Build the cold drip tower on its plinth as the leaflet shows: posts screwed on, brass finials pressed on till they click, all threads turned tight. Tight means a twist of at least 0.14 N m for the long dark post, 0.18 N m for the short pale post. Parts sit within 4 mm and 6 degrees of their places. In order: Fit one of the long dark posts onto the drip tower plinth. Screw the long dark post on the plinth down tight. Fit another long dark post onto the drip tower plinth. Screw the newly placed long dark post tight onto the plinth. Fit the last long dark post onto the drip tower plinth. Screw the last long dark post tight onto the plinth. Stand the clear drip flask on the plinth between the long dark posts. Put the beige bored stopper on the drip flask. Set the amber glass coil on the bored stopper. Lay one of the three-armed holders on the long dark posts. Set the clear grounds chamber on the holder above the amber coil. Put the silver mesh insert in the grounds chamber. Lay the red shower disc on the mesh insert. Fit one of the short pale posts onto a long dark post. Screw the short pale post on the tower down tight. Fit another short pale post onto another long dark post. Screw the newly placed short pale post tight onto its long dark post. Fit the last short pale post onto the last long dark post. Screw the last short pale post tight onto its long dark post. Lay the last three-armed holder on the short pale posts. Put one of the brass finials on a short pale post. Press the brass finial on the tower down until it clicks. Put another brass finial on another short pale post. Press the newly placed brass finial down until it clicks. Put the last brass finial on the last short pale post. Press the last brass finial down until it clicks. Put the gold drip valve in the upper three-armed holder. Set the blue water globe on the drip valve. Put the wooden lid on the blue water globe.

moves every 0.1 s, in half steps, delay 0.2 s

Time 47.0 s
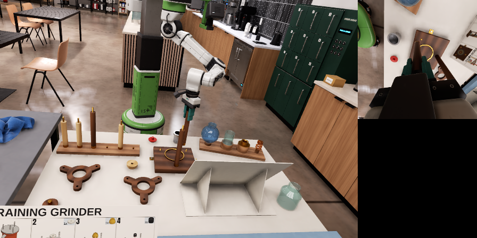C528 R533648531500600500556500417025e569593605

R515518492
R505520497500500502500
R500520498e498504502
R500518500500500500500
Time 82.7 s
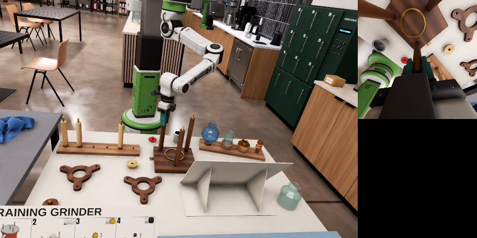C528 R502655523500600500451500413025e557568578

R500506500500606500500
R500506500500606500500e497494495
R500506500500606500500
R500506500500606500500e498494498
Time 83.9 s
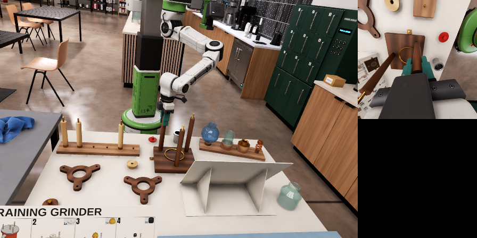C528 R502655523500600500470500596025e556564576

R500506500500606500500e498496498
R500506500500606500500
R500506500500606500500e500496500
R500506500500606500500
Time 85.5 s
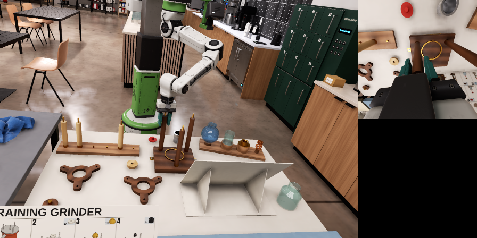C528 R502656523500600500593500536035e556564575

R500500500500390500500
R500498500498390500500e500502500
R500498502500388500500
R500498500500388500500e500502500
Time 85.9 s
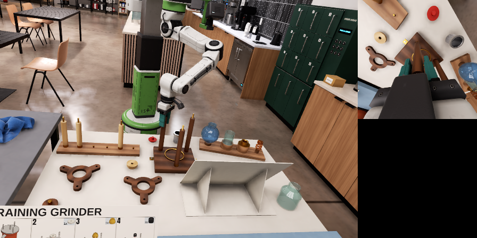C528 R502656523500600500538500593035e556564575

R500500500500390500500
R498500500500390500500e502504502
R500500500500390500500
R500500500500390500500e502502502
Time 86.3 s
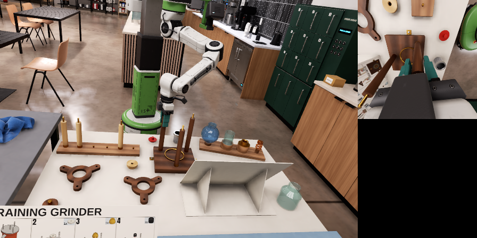C528 R502656523500600500458500591035e556565576

R500500502500388500500
R500498500500388500500e502504502
R500498500500390500500
R500498500500390500500e502502502
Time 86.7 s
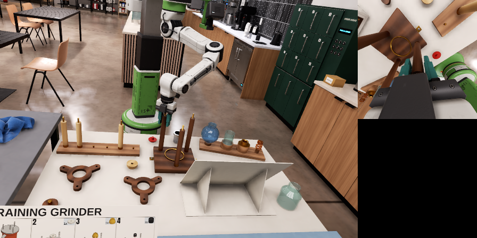C528 R502656523500600500405500530035e557566576

R500500502500390500500
R500500500500390500500e503506505
R500500500500388502500
R500498500500388500500e503506505
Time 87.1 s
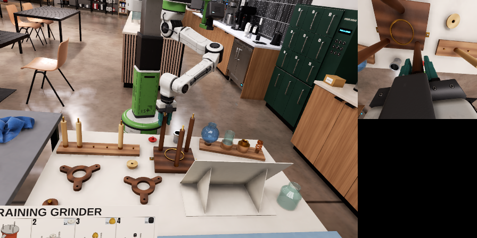C528 R502656523500600500413500451035e557567577

R500498500500390500500
R500498500500390500500e500508502
R500500502500396500500e500508502
R498500500500434500500
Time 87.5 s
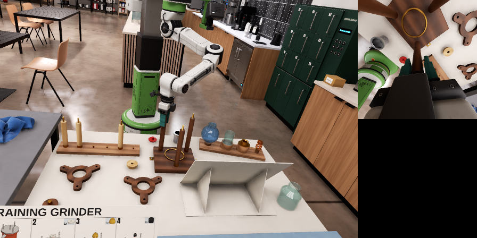C528 R502656523500600500476500403035e557569578

hold
hold
R500498502500500500465
hold
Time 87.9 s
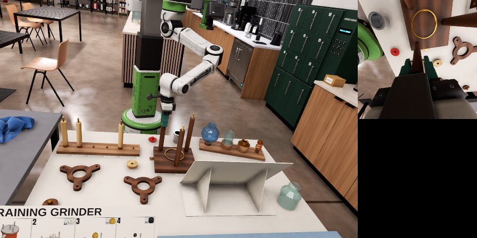C528 R502656523500600500516500401035e557571578

R500500500
hold
R500500500
hold
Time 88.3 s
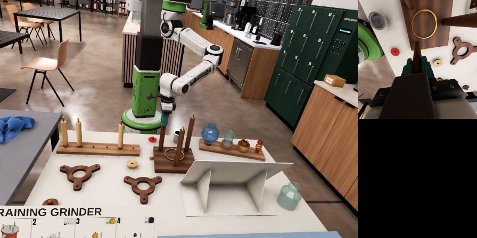C528 R502656523500600500516500401026e557570578

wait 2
R500500500500546500500e500492498
R500500500500592500500
R500500500500610500500e500490498
R500500500500610500500
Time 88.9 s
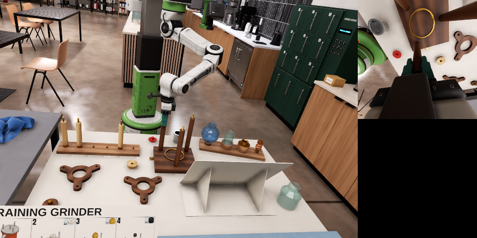C528 R502656523500600500493500400025e557570578

R500500500500610500500e499486496
R500500500500610500500
R500500500500612500500
R500500500500612500500e498494498
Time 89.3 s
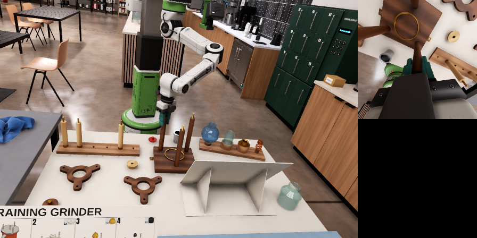C528 R502656523500600500423500437025e557568577

R500500500500610500500
R500500500500610500500e497492495
R500500500500612500500
R500500500500612500500e497494495
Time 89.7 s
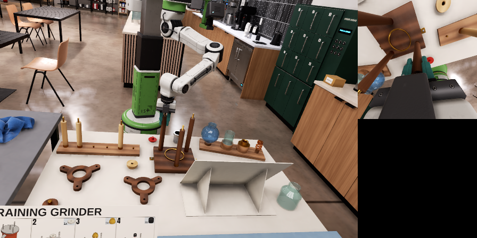C528 R502656523500600500401500513025e557567577

R500500500500610500500
R500500500500610500500e497494495
R500500500500610500500
R500500500500612500500e498494498
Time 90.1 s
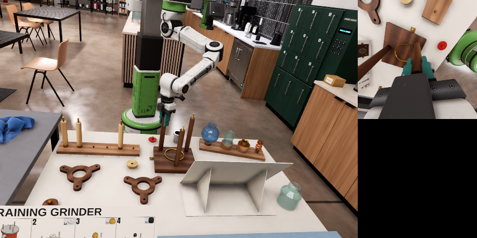C528 R502656523500600500443500582025e556565576

R500500500500612500500
R500500500500610500500e498494498
R500500500498610500500
R500500500498612500500e497494495
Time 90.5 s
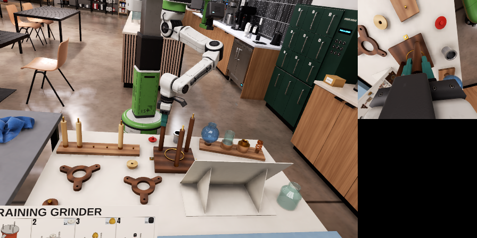C528 R502656523500600500521500598025e556564576

R500500500500612500500
R500500500500610500500e498496498
R500500500500610500500
R500500500500604500510e500496500
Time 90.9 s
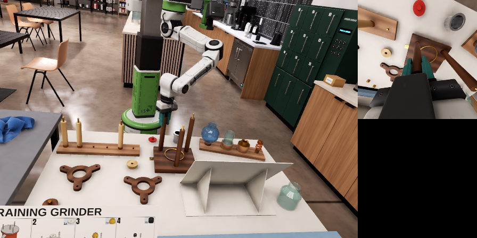C528 R502656523500600500586500551025e556563575

R500500500500566500500
hold
hold
hold
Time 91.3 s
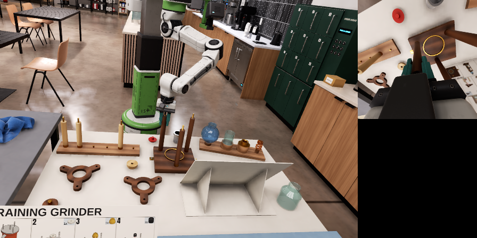C528 R502656523500600500600500494025e556563575

hold
R500500500500492500500
R500500500500454500500
R500498500500414500500e500500500
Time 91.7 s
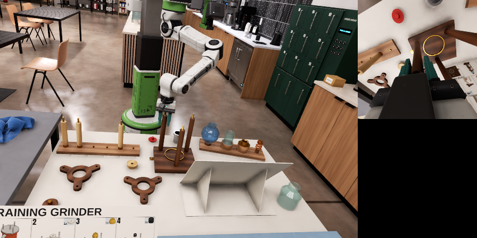C528 R502656523500600500600500495035e556563575

R500498502500394500500
R500498502498390500500e504498503
R500500500500390500500
R500500500500390500500e500502500
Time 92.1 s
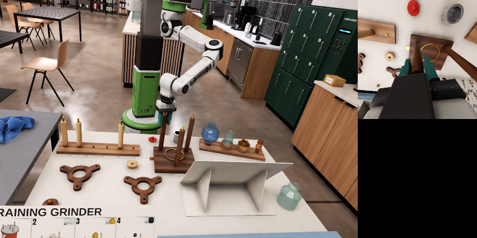C528 R502656523500600500584500554035e556563575

R500500500500388500500
R500498500500388500500e500500500
R500498500500390500500
R500498500500390500500
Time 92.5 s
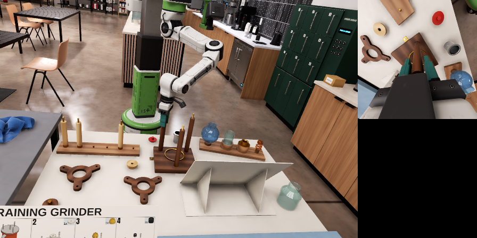C528 R502656523500600500517500598035e556564576

R500500500500390500500e502504502
R500500500500390500500
R498500500500390500500e502502502
R500500502500388500500
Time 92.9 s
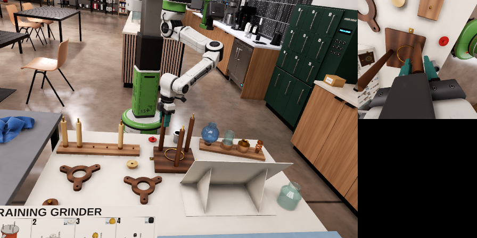C528 R502656523500600500440500580035e557565576

R500498502500388500500e502504502
R500498500500390500500
R500498500500390500500e502504502
R500500500500390500500
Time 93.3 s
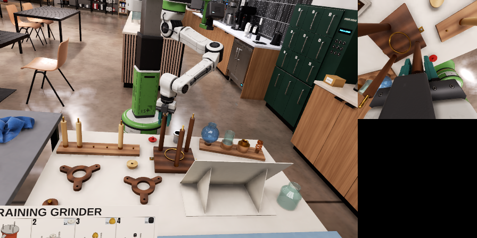C528 R502656523500600500401500510035e557566576

R500500500500390500500e502504502
R500500500500388502500
R500498500500388502500e503506505
R500498502500390500500
